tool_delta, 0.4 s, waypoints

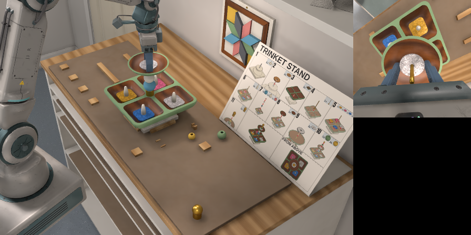R -90 761 1165, 0 100 0, -16 0 99, 56. Base. Camera 995, 0 65 76, 100 0 0

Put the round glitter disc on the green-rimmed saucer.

R500500500500501500510 B500500500
